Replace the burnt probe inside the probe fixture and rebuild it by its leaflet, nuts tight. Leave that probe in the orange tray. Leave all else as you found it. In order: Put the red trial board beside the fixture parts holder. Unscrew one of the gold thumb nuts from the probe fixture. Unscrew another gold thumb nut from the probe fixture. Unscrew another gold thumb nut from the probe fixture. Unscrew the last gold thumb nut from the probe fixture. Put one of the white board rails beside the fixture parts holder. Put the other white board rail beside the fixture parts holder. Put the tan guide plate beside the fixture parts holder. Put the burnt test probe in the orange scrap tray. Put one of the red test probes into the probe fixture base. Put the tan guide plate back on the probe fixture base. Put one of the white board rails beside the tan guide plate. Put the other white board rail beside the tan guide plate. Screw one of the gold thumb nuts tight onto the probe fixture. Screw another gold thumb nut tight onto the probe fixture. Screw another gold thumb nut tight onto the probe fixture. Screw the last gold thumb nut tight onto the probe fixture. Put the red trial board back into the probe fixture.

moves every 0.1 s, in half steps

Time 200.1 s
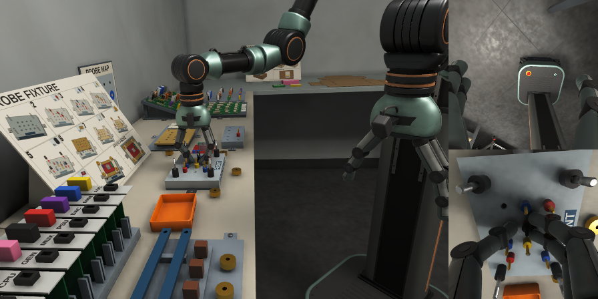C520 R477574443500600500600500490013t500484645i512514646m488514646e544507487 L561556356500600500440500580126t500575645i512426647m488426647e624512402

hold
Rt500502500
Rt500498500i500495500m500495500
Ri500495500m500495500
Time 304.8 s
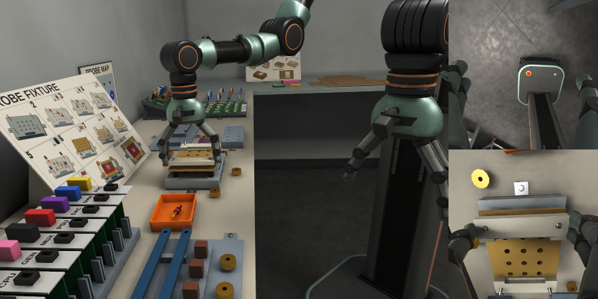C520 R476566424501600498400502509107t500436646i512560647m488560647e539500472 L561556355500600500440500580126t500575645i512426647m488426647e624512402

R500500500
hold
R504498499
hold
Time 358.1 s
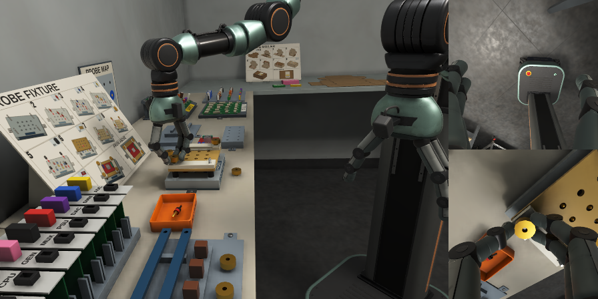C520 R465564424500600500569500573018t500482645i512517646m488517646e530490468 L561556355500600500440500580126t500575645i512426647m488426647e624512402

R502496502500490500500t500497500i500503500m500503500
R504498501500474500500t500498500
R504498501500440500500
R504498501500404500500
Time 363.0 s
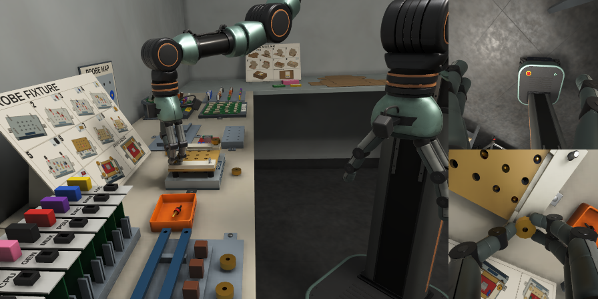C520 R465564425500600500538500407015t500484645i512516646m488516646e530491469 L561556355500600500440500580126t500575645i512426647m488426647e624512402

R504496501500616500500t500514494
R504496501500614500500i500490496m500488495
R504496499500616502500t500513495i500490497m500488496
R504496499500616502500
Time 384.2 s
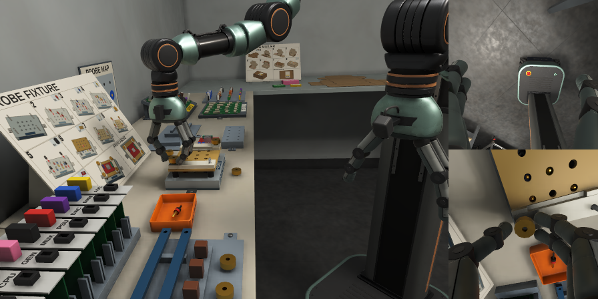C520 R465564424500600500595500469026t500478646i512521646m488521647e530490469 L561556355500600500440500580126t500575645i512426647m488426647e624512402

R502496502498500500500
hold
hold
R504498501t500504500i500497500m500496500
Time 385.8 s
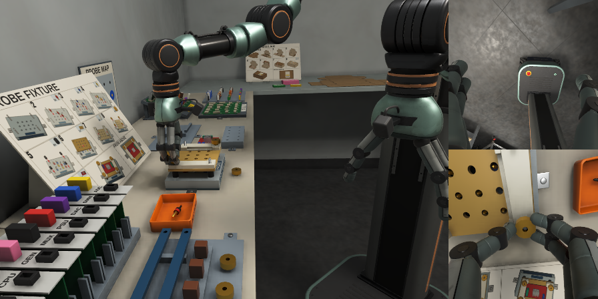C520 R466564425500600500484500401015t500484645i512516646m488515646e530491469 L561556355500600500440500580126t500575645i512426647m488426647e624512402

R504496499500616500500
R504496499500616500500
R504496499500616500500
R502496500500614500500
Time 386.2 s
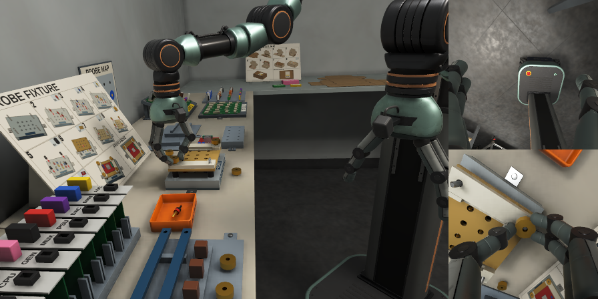C520 R466564424500600500410500457015t500484645i512516646m488515646e531492469 L561556355500600500440500580126t500575645i512426647m488426647e624512402

R502496500500616500500
R502494500500614500500
R502496500500618500500
R500496500500618500500
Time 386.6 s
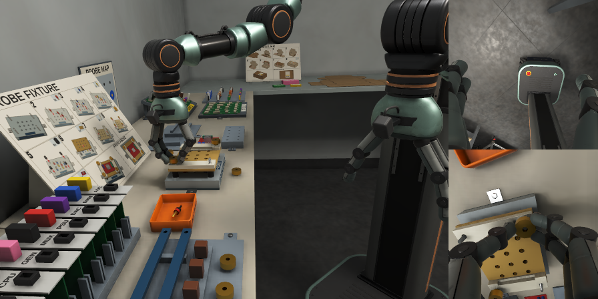C520 R466564424500600500408500539015t500483645i512516646m488516646e531491469 L561556355500600500440500580126t500575645i512426647m488426647e624512402

R500494502500618500500
R500496502500612500500
R502496504500600500500t500522490i500486494m500480492
R504496503500578500500
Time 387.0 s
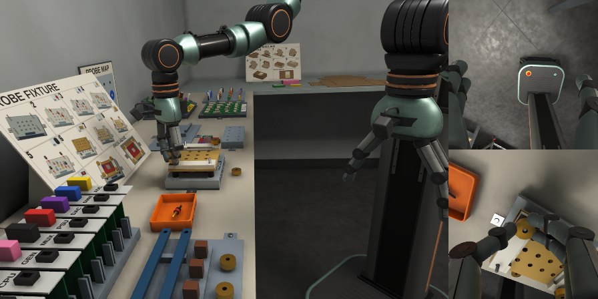C520 R465564423500600500460500592013t500484645i512512645m488517647e530491469 L561556355500600500440500580126t500575645i512426647m488426647e624512402

R505496505500544500500i500489495
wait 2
Rt500519491i500490496m500482492
Rt500509496i500496498m500492497
Rt500499500i500501500m500501500
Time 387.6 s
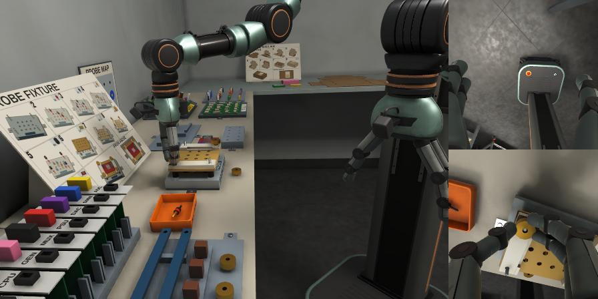C520 R465564423500600500471500596014t500484645i512512645m488517647e530491469 L561556355500600500440500580126t500575645i512426647m488426647e624512402

R506494503t500498500i500502500m500502500
R506480503t500497500i500503500m500503500
R505466507500496500500t500497500i500503500m500504500
R498456529500474500500t500495500i500507500m500505500
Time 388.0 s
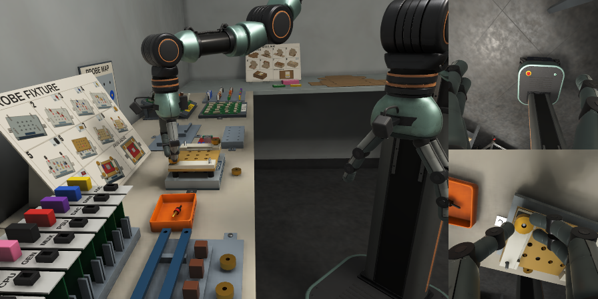C520 R465561424499600500471500596021t500480645i512516645m488520647e531492470 L561556355500600500440500580126t500575645i512426647m488426647e624512402

R491458556500446500500i500507501
R484474581500420500500i500506501
R480494597502406498500t500498500i500504501
R477504608502396498500
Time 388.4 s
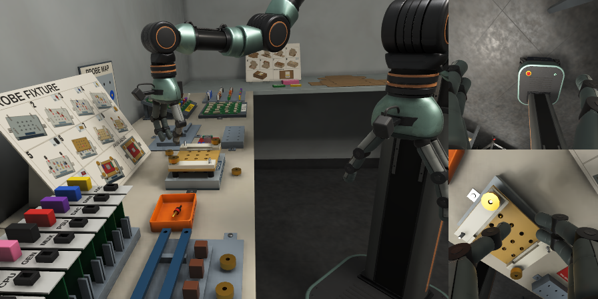C520 R462555440500600500426500567030t500476645i512522646m488523647e530497481 L561556355500600500440500580126t500575645i512426647m488426647e624512402

R477506608500392500500
R479508605500394500500
R479508603500394500500
R479516601500396500500
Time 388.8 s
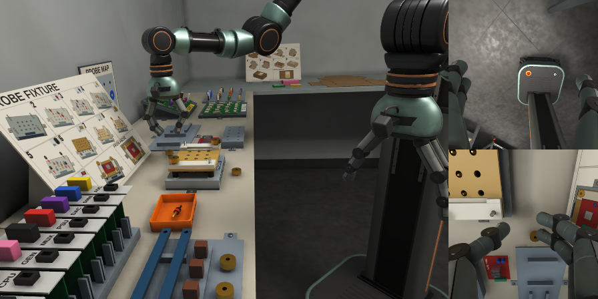C520 R457557462500600500400500496031t500475645i512524647m488524647e528498498 L561556355500600500440500580126t500575645i512426647m488426647e624512402

R480534597500400500500
R485552576500422500500
R491562543500454500500
R499552520500478500500
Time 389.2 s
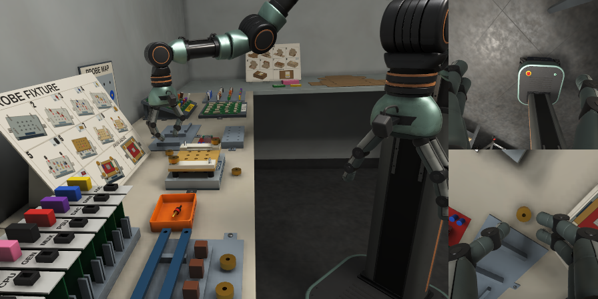C520 R453568479501600500418500443031t500475645i512524647m488524647e527497506 L561556355500600500440500580126t500575645i512426647m488426647e624512402

R502522502
hold
R504496499500500502500
hold
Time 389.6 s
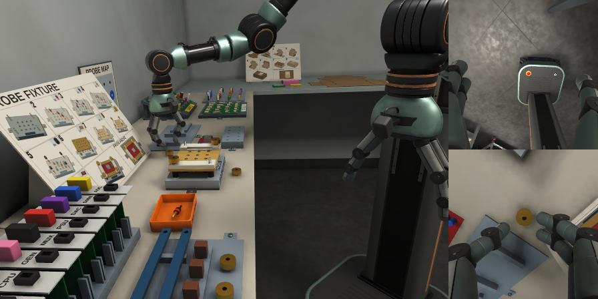C520 R453571479500600500420500441031t500475645i512524647m488524647e527497505 L561556355500600500440500580126t500575645i512426647m488426647e624512402

hold
R502530500
R502558500
R504544499
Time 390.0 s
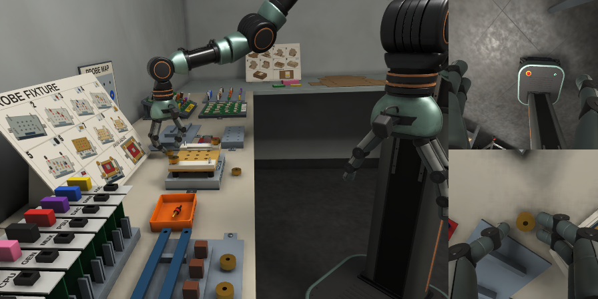C520 R453578479500600500420500441031t500475645i512524647m488524647e526496502 L561556355500600500440500580126t500575645i512426647m488426647e624512402

hold
hold
hold
Rt500503500i500496500m500495500
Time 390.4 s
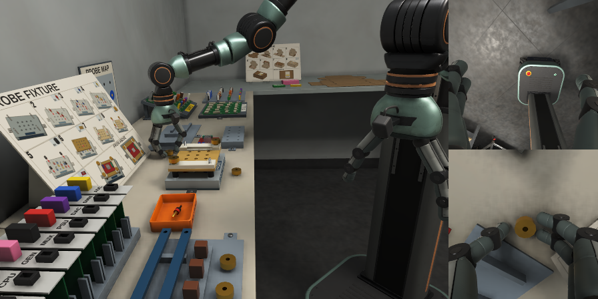C520 R453580479500600500420500441031t500475645i512524647m488524647e526496501 L561556355500600500440500580126t500575645i512426647m488426647e624512402

Rt500510500i500495500
Rm500495500
Rt500504500i500495500m500495500
Rt500503500i500495500m500495500
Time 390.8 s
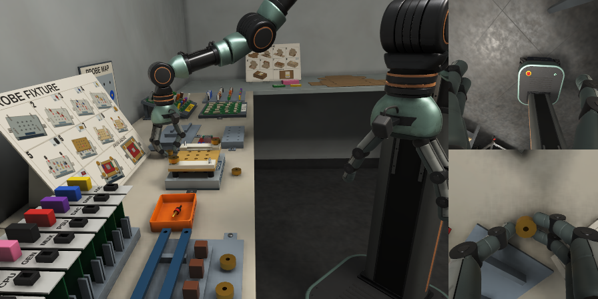C520 R453580479500600500420500441019t500483645i512519647m488518647e526496501 L561556355500600500440500580126t500575645i512426647m488426647e624512402

Rt500503499i500498499m500498499
Rt500509497i500495498m500495498
R504494499t500515494i500491496m500491496
R504482499i500489496m500490496
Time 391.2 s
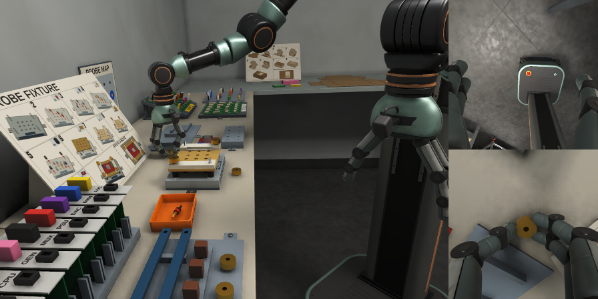C520 R453579479500600500420500441015t500485645i512518646m488517646e526496502 L561556355500600500440500580126t500575645i512426647m488426647e624512402

R504466498500496500500t500514494i500488496m500489496
R507452493500470500500
R514448484500442500500
R519454477500416500500
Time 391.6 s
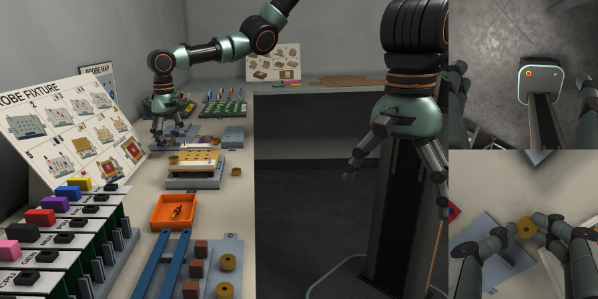C520 R454570477500600500440500420015t500485645i512518646m488516646e528498505 L561556355500600500440500580126t500575645i512426647m488426647e624512402

R521466473500404500500
R521474471500400500500
R523476473500398500500
R523478473500394500500
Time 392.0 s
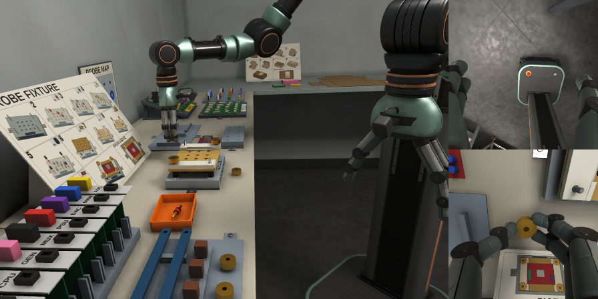C520 R459565471500600500511500401015t500485645i512518646m488516646e531500505 L561556355500600500440500580126t500575645i512426647m488426647e624512402

R523480473500394500500
R523480471500396500500
R523482471500396500500
R521482473500398500500
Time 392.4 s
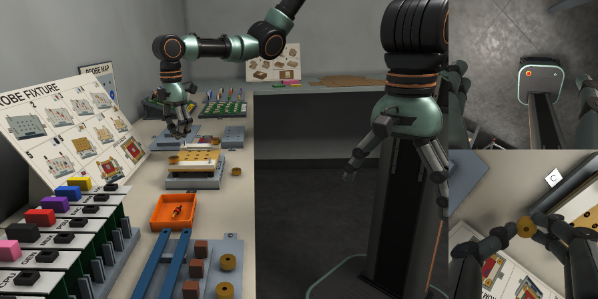C520 R463561465500600500577500436015t500485645i512518646m488516646e533502503 L561556355500600500440500580126t500575645i512426647m488426647e624512402

R523482473500396500500
R523484473500396500500
R521488473500398500500
R519494475500408500500
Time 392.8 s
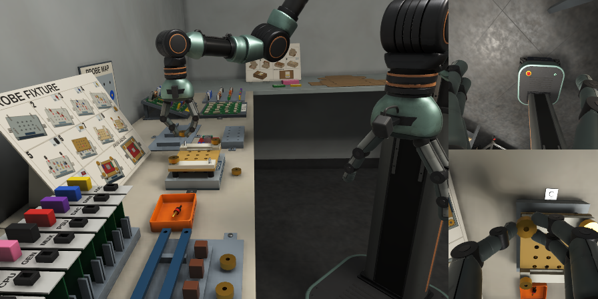C520 R467559459500600500600500506015t500485645i512518646m488516646e535504500 L561556355500600500440500580126t500575645i512426647m488426647e624512402

R518500480500422500500
R512502486500450500500
R505500495
hold
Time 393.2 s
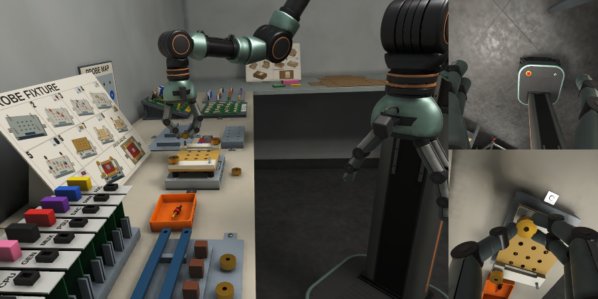C520 R469560457500600500594500535015t500485645i512518646m488516646e537505498 L561556355500600500440500580126t500575645i512426647m488426647e624512402

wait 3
R502498500
hold
hold
R500502498
R498506498
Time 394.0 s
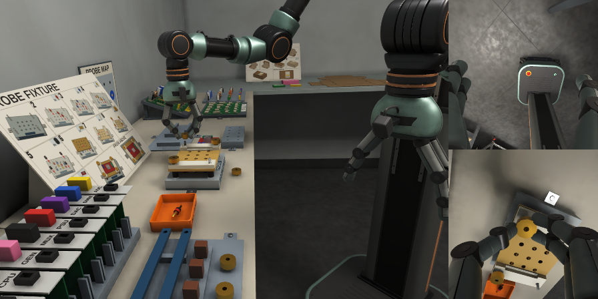C520 R468560457500600500594500535015t500485645i512518646m488516646e537504498 L561556355500600500440500580126t500575645i512426647m488426647e624512402

R500506498
R502504500
R504504501
R504504501
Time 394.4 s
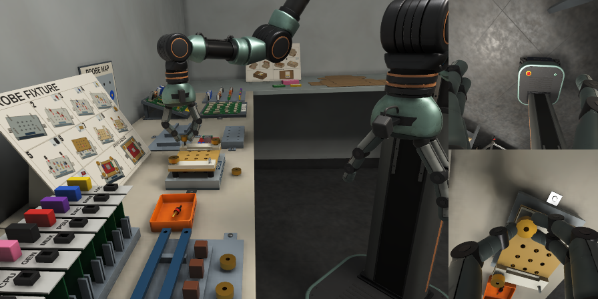C520 R468562456500600500594500535015t500485645i512518646m488516646e537504497 L561556355500600500440500580126t500575645i512426647m488426647e624512402

hold
hold
R502498500
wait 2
R502500502
R504502501
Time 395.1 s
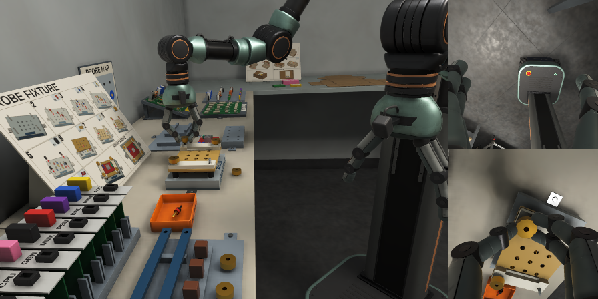C520 R468563456500600500594500535015t500485645i512518646m488516646e537504497 L561556355500600500440500580126t500575645i512426647m488426647e624512402

R504504503
R504504503500508500500
R504502503500546500500
R504498503500588500500
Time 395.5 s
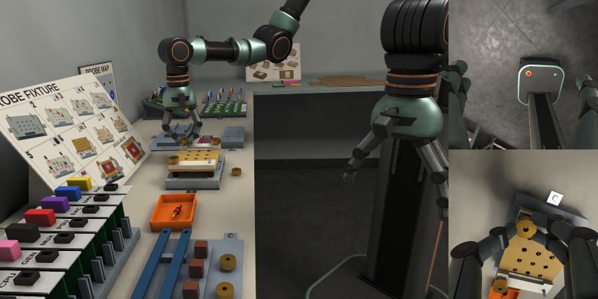C520 R468564457500600500598500522015t500485645i512517646m488516646e537505497 L561556355500600500440500580126t500575645i512426647m488426647e624512402

R505498505500610500500
R506498503500616500500
R506498503500616500500
R506498503500616500500
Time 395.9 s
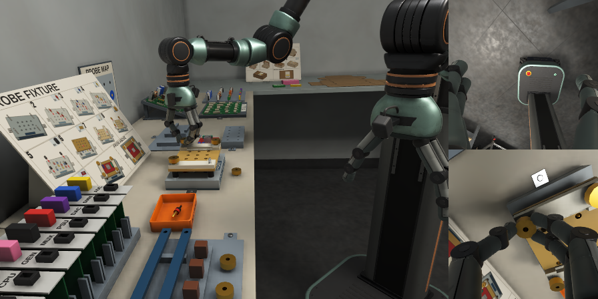C520 R468564457500600500583500444015t500485645i512517646m488516646e537505498 L561556355500600500440500580126t500575645i512426647m488426647e624512402

R506498501500616500500
R506498501500614500500
R506498499500616500500
R506498499500616500500
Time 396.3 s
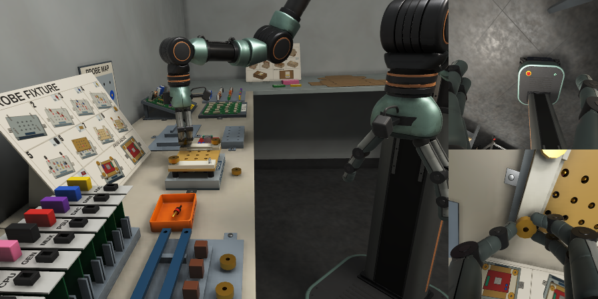C520 R468564458500600500513500401014t500485645i512517646m488516646e538505498 L561556355500600500440500580126t500575645i512426647m488426647e624512402

R506498499500614500500
R504498499500614500500
R504498498500614500500
R504498498500614500500
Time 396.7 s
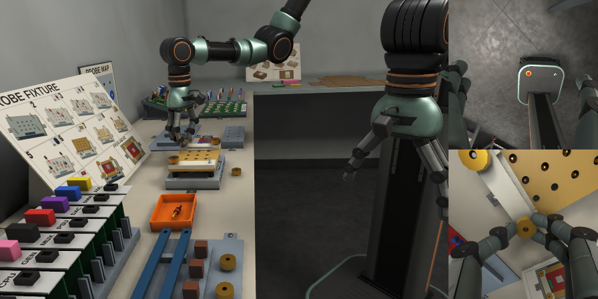C520 R469564457500600500434500425014t500485645i512517646m488516646e538505498 L561556355500600500440500580126t500575645i512426647m488426647e624512402

R502498498498612500500
R502498498498616500500
R502498498500616502500m500491497
R500498498500614500500
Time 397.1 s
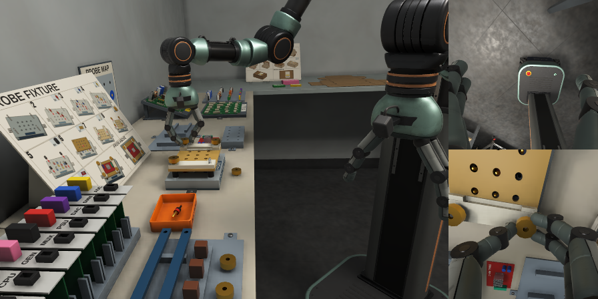C520 R469564457500600500400500498014t500485645i512517646m488516646e538505498 L561556355500600500440500580126t500575645i512426647m488426647e624512402

R500498498500616500500
R500498500500612500500
R500498500500614500500
R498498500500614500500
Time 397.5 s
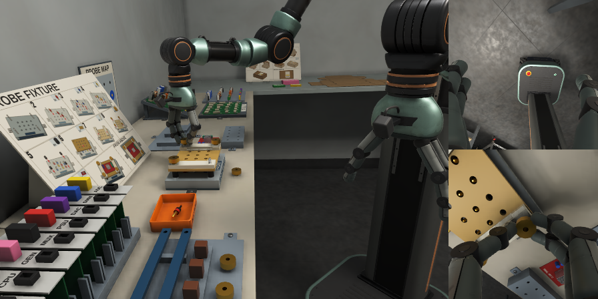C520 R469564456500600500431500573015t500485645i512517646m488516646e538505498 L561556355500600500440500580126t500575645i512426647m488426647e624512402

R498498502500616500500
R498498502500614500500
R501498504502616500500
R501498504502616500500
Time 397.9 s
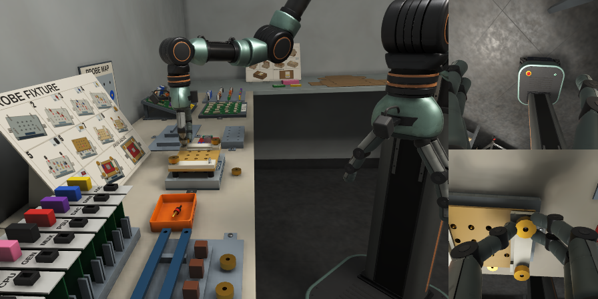C520 R469564456500600500509500600015t500485645i512517646m488516646e537505497 L561556355500600500440500580126t500575645i512426647m488426647e624512402

R501498504500614500500
R501498504500608500500
R502498504500566500500
R502498504500526500500
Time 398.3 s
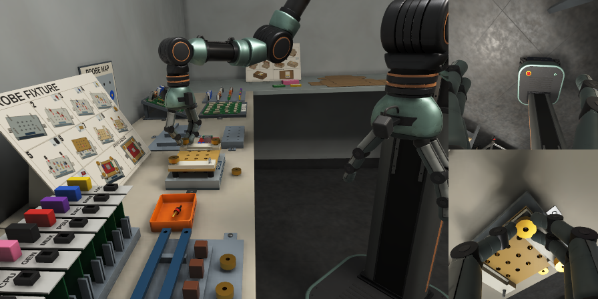C520 R468564456500600500571500570015t500485645i512517646m488516646e537505497 L561556355500600500440500580126t500575645i512426647m488426647e624512402

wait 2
Rt500511495i500492497m500493498
Rt500504498i500497499m500498499
R504496503502498500500t500499500i500501500m500501500
R504496503500496500500t500498500i500502500m500502500
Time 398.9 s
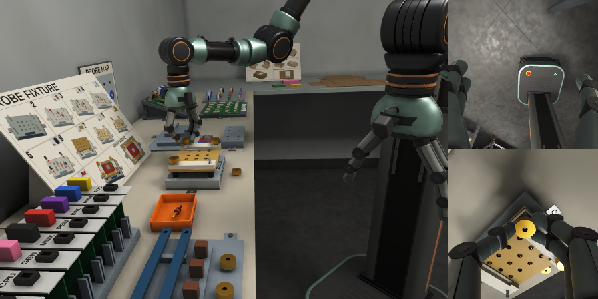C520 R468564456500600500573500569017t500483645i512517646m488516646e537505497 L561556355500600500440500580126t500575645i512426647m488426647e624512402

R502498502500488500500t500498500i500504500m500504500
R502498502500474500500t500498500i500504500m500504500
R504498499500440500500i500502500
R504498499500404500500m500501500
